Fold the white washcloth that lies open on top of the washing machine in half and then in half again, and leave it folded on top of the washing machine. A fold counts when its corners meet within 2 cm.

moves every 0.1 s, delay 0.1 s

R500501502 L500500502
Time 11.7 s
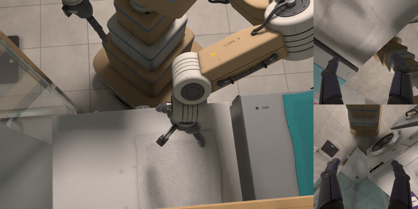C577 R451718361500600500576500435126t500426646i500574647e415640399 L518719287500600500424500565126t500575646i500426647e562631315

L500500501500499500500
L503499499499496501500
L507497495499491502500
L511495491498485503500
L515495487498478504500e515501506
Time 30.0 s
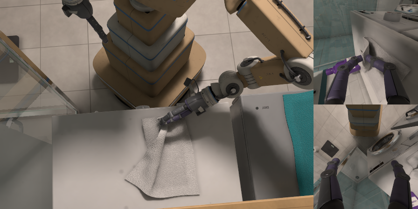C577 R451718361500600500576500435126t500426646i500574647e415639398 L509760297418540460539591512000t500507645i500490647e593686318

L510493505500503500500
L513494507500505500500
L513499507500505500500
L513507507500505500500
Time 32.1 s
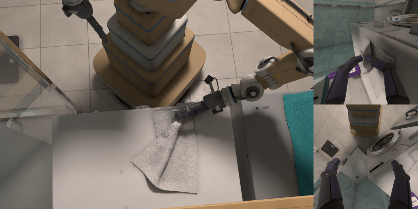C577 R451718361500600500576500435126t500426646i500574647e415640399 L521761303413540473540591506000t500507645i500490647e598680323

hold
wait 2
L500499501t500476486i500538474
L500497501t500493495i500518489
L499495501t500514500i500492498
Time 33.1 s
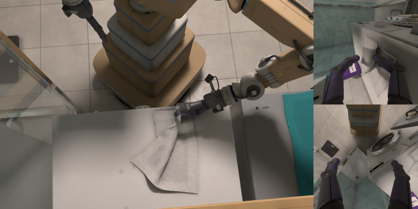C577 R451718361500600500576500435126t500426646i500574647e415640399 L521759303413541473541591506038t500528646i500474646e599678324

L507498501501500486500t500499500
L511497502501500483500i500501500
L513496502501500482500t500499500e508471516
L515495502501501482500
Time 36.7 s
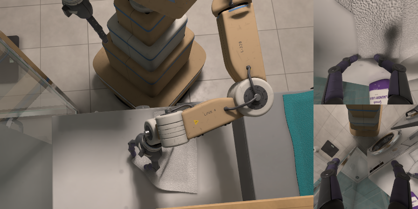C577 R451718361500600500576500435126t500426646i500574647e415640399 L489766268474593474571500429040t500529646i500472646e558693300

L500506501
L500506501
L500506502
L500500502
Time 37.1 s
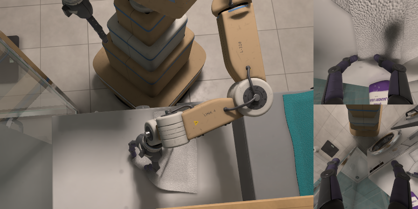C577 R451718361500600500576500435126t500426646i500574647e415640399 L489768267474593473571500429039t500528646i500472646e558694300

hold
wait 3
Lt500500501
Lt500496500i500504500
L501500500t500495500
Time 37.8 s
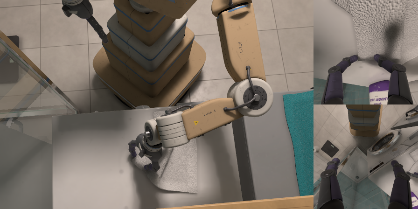C577 R451718361500600500576500435126t500426646i500574647e415640399 L489768268474593474571500429039t500528646i500472646e558694300

L501501499t500495500i500504500
L502501499t500495500i500504500
L502502500t500495500i500504500
L502502499t500495500i500504500
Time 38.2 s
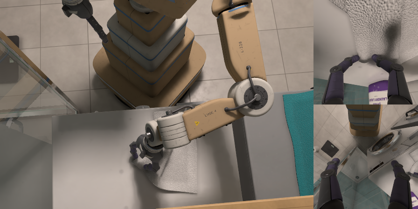C577 R451718361500600500576500435126t500426646i500574647e415640399 L490767267474593474571500429029t500522646i500477646e558694300

L502502499t500495500i500504500
L502502499t500495500i500504500
L503502499t500495500i500504500
L503503499t500495500i500504500
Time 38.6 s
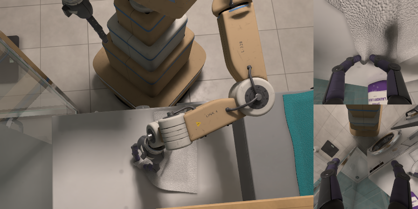C577 R451718361500600500576500435126t500426646i500574647e415640399 L491768266474593473571500429018t500516646i500482646e559694300

L502503500t500496500i500504500
L502502500t500496500i500504500
L502502500t500496500i500504500
L502503500t500496500i500504500
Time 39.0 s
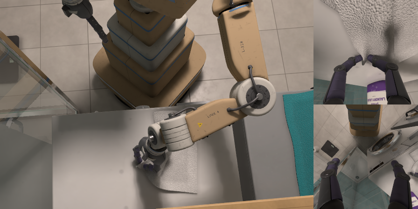C577 R451718361500600500576500435126t500426646i500574647e415640399 L492768265474593473571500429009t500511645i500486646e560694300

L502503500t500496500i500505500
Li500499500
Lt500496501
Lt500499499i500505498
L500502502t500489494i500522490
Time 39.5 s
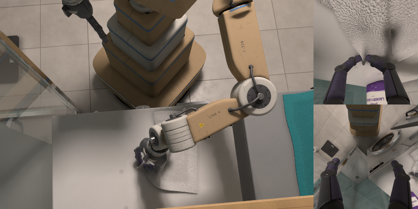C577 R451718361500600500576500435126t500426646i500574647e415640399 L492768264474593473571500429004t500507646i500486647e560694300

Lt500479487i500537479
Lt500474483i500541472
L500502502i500540473
hold
L501497501501499502500
L503488499504495508500
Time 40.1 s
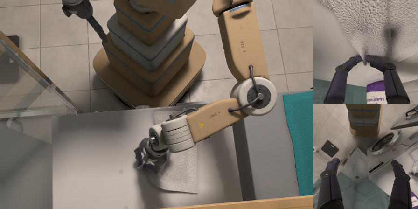C577 R451718361500600500576500435126t500426646i500574647e415640399 L492768264474593474571500429001t500506645i500489646e560694300

L506481497506492513500
L508480495507491515500
L508482494507492515500
L508485494507491516500
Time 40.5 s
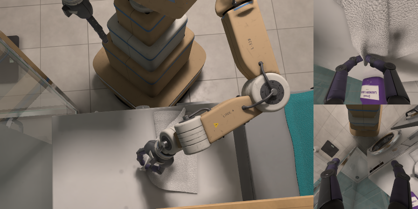C577 R451718361500600500576500435126t500426646i500574647e415640399 L494761263462590477576516437001t500506644i500489646e568691302

L509487494507491516500
L510489494507491515500
L511490493507492515500
L512491492507491515500
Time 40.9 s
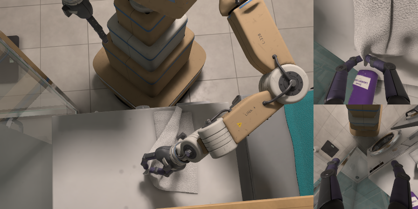C577 R451718361500600500576500435126t500426646i500574647e415640399 L498756260446582480577539450000t500506644i500489646e578689307

L513492492506491516500
L513493492506491516500
L513494493507491515500
L515494492507491515500
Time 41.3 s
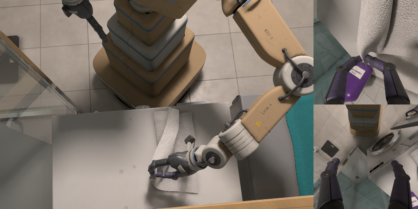C577 R451718361500600500576500435126t500426646i500574647e415640399 L502752256432570480572559464000t500505644i500489646e585686311

L517497492506491515500
L519501491506491515500
L521506491507491516500
L523511490507491516500
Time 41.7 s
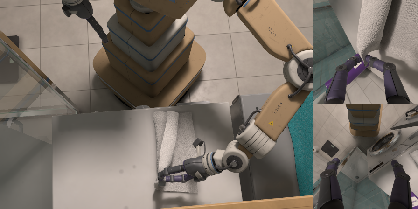C577 R451718361500600500576500435126t500426646i500574647e415640399 L509750252421557476561577480000t500505644i500489646e590685314

L525516490507491515500
L525522491506492514500
L520522494504494511500
L511515498502496506500
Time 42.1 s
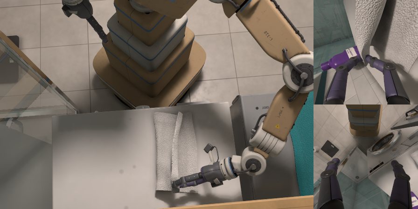C577 R451718361500600500576500435126t500426646i500574647e415640399 L518754248414544472547588493000t500505644i500489646e589691316

hold
hold
hold
hold
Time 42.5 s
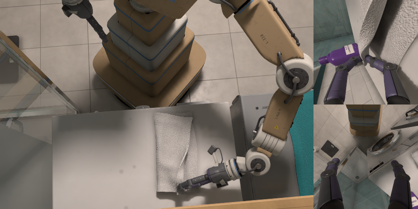C577 R451718361500600500576500435126t500426646i500574647e415640399 L522759247413538469541591498000t500505644i500489646e588696316

L500500501
hold
L501500501
L504501502
L506503503
L507506503
L506507503
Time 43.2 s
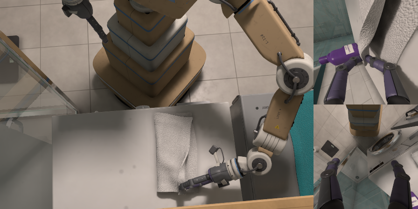C577 R451718361500600500576500435126t500426646i500574647e415640399 L523760247413538469541591498000t500505644i500489646e588696317

L503504503
hold
hold
hold
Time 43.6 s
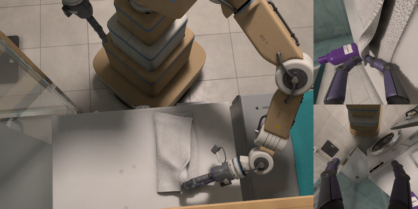C577 R451718361500600500576500435126t500426646i500574647e415640399 L525762248413538469541591498000t500505644i500489646e588697317

L500499501t500476485
L500497501t500483489i500532480
L500495501t500500498i500511494
L500495501t500516502i500491500
Lt500519502i500486501
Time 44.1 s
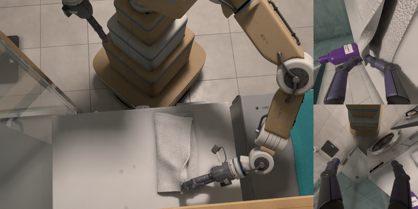C577 R451718361500600500576500435126t500426646i500574647e415640399 L525760247413538469541591498002t500508644i500490646e589697317

L500499501499500499500t500519502i500483501
L503498501499500493500t500508501i500490501
L507497501499500486500t500501500i500497500
L511497501499500483500
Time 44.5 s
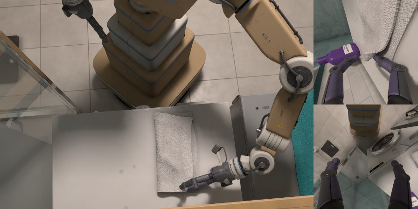C577 R451718361500600500576500435126t500426646i500574647e415640399 L526759247415543469547588497036t500527646i500475646e590694317

L513497500498500482500
L515494500498500482500t500499500
L516491501499500481500
L512485505499500481500
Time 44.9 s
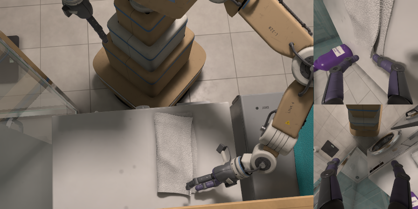C577 R451718361500600500576500435126t500426646i500574647e415640399 L532758247429562467567574495033t500525646i500475646e593683317

L507479509499501481500
L502479513499501481500
L500484516499500481500
L498490516499500481500
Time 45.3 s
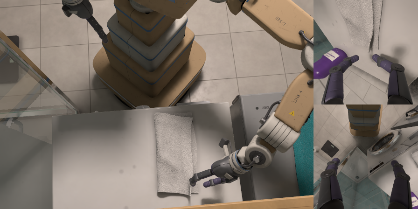C577 R451718361500600500576500435126t500426646i500574647e415640399 L535751250448579466585553494033t500525646i500475646e595673319

L497495512499500482500
L498498507500500488500
L499500503500500495500
L500500502
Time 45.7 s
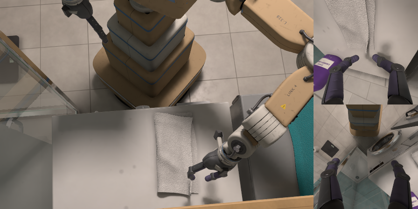C577 R451718361500600500576500435126t500426646i500574647e415640399 L535749254465587465594535494033t500525646i500475646e594674318

hold
L499501501500500499500
L496505496501501494500
L493509490502502488500
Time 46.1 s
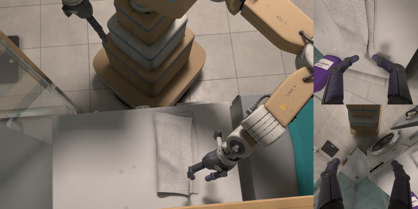C577 R451718361500600500576500435126t500426646i500574647e415640399 L535749254467588465594533493033t500525646i500475646e594675317

L490516485502502484500e460537472
L488523483502502483500e451530471
L491528485502503483500e454518476
L496530489502503484500e460510482
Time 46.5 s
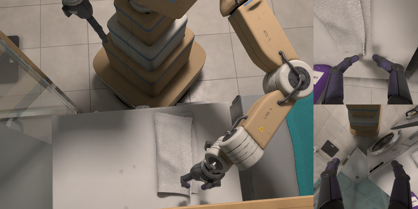C577 R451718361500600500576500435126t500426646i500574647e415640399 L531757247485594469599513491033t500525646i500475646e580688308

L504520493501501489500e476505490
L509510497500500495500e494502498
L512505500e505499502
L511504500
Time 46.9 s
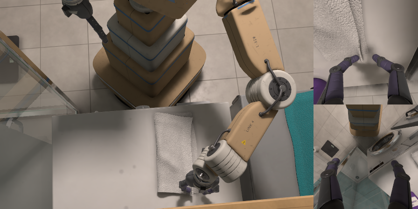C577 R451718361500600500576500435126t500426646i500574647e415640399 L533764244496596471599500489033t500525646i500475646e570691303

L509505500
L507506501
L505505501
L503502501
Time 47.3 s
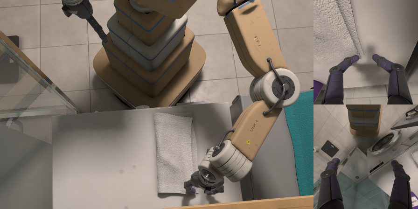C577 R451718361500600500576500435126t500426646i500574647e415640399 L537766244497596471599500489033t500525646i500475646e572690304

L501501501
L500499501
L501493501
L501485501i500501501
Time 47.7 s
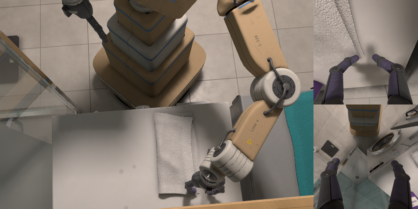C577 R451718361500600500576500435126t500426646i500574647e415640399 L537766244497596471599500489033t500525646i500475646e572691304

L498477502
L496475502e499488497
L497483502e498490497
Li500500499
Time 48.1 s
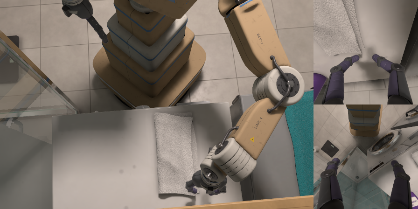C577 R451718361500600500576500435126t500426646i500574647e415640399 L537757244496596471599500489032t500525646i500476647e573687304

L500499501
hold
L500499502500501500500t500506500i500494500
L499497503500507500500t500518500i500482500
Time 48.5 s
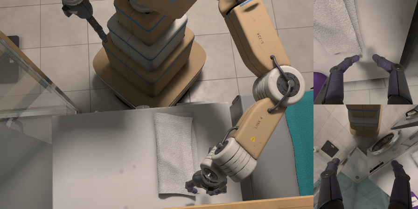C577 R451718361500600500576500435126t500426646i500574647e415640399 L537756244497596471599500489032t500525646i500476646e573686303

L498495504500514499500t500528500i500471500e505491501
L497494507501517499500t500529500i500466500e505490501
L496494510501517499500t500521500i500476500e506491502
L494495513501518499500t500512499
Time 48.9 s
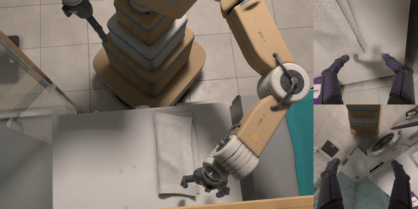C577 R451718361500600500576500435126t500426646i500574647e415640399 L536754246492596473596499470094t500555646i500445647e574683304

L492496515501518499500
L491498517501517499500
L491499518501517499500t500501500
L490500519501517499500
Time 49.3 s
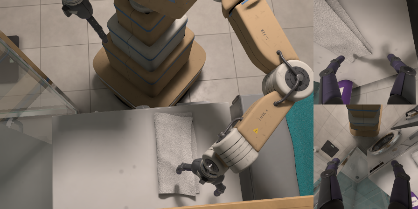C577 R451718361500600500576500435126t500426646i500574647e415640399 L532753252487596477585498447109t500563646i500438647e577682305

L489500520501517500500
L489501520501518500500
L489502521501517499500
L488504521501517499500
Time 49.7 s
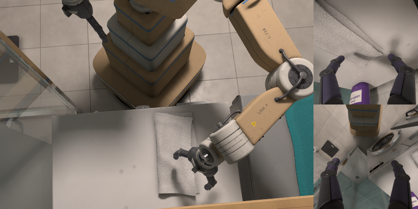C577 R451718361500600500576500435126t500426646i500574647e415640399 L528753259483597482569498427110t500564646i500438647e579681306

L488505520501517499500
L489505520501518499500
L490506519501517499500
L491507517501517499500
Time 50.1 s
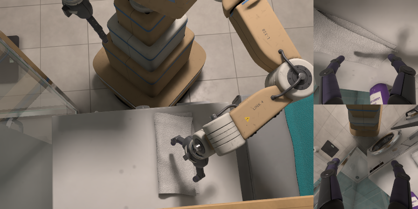C577 R451718361500600500576500435126t500426646i500574647e415640399 L523755268481597487548498412110t500564646i500438647e579682306

L491508516501518499500
L493509513501518499500
L494510511501517499500
L496511508501517499500
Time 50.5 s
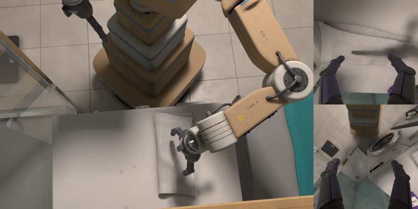C577 R451718361500600500576500435126t500426646i500574647e415640399 L519758273480598494524499403110t500564646i500438647e577683305

L498511505501516500500
L499507503501510500500
hold
hold
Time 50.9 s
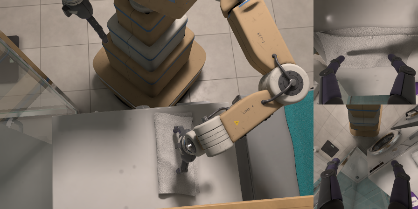C577 R451718361500600500576500435126t500426646i500574647e415640399 L518762275480598499506500400110t500564646i500438647e575685304

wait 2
L500501501
L500503501
L500505501
L500506501
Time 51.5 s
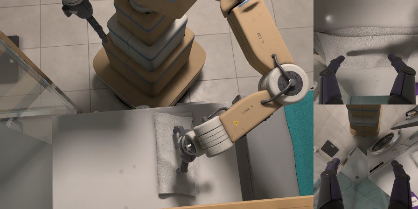C577 R451718361500600500576500435126t500426646i500574647e415640399 L518763275480598499507500400110t500564646i500438647e575685304

L500506502
L500506502
L500506501
L500506501499501500500
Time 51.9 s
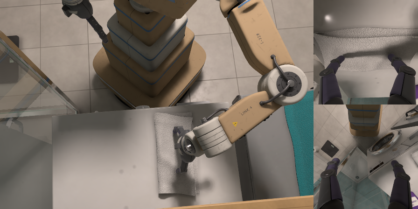C577 R451718361500600500576500435126t500426646i500574647e415640399 L518765275480598499507500400110t500564646i500438647e575686304

L500506501
L500506502
L500500501
hold
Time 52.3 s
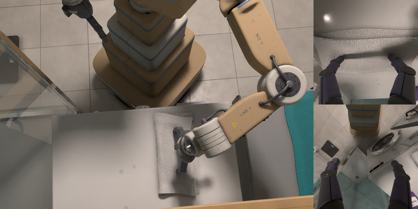C577 R451718361500600500576500435126t500426646i500574647e415640399 L518767275480598498506500400110t500564646i500437647e575687305

hold
L500501502
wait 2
Lt500499501
L499501501500496500500
L496501501500490500500
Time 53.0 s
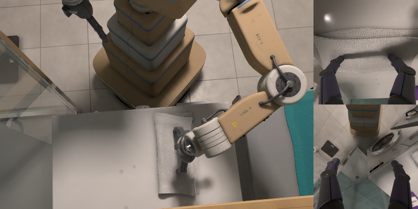C577 R451718361500600500576500435126t500426646i500574647e415640399 L518766275480598498506500400111t500564646i500437647e575687305

L494501500500485500500i500500499
L494501500500484500500
L494501500500484500500
L494501500500484500500
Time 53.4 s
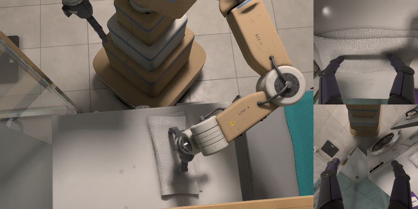C577 R451718361500600500576500435126t500426646i500574647e415640399 L517766274480598495524500403110t500563647i500437646e574687304

L494501500500484500500t500500499
L494501500500484500500
L494501500500484500500i500500501
L494501500500484500500
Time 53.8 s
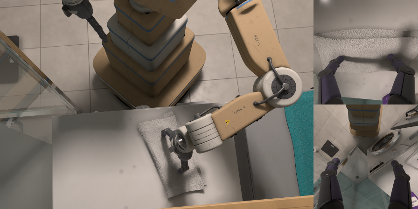C577 R451718361500600500576500435126t500426646i500574647e415640399 L514766274482598491545500411110t500563646i500437646e572688304

L494501500500484500500i500501501
L494501500500484500500
L493501499500484499500
L493501499500484500500
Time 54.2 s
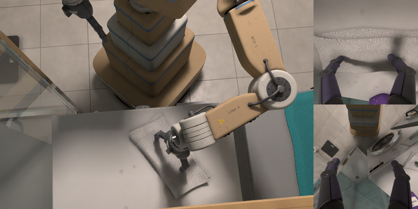C577 R451718361500600500576500435126t500426646i500574647e415640399 L512767273485598487564500423110t500564646i500437647e570689303

L494501499499484500500t500500501
L494501500499484500500
L493501500500484500500
L493501499500484500500t500499500
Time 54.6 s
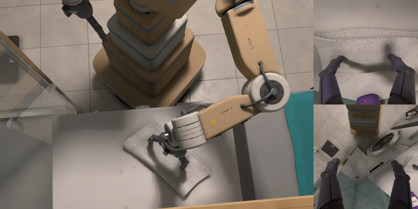C577 R451718361500600500576500435126t500426646i500574647e415640399 L510767272488598484580500440111t500564646i500437647e566691301

L495501499500488500500
hold
hold
L499498502t500498500i500502500
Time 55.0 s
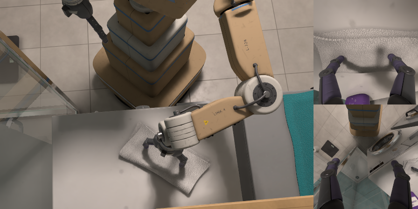C577 R451718361500600500576500435126t500426646i500574647e415640399 L508766272491598483589500454110t500564646i500437647e562692301

L495490504498501499500t500488500i500512500e494489496
L489482507496501498500e489479493
L482480511496501498500t500490500i500512500e484476492
L478485515496501498500t500495500i500512500e480480493
